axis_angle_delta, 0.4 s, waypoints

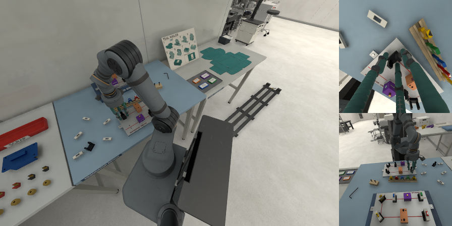R 425 -180 36, 1 0 -100, 87 -50 1, 44. Base. Camera -32 101 664, 22 -54 -81, -92 -38 0

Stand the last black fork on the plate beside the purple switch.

position: 0.2 1.0 4.4; rotation: -0.03 0.06 1.00 5.5
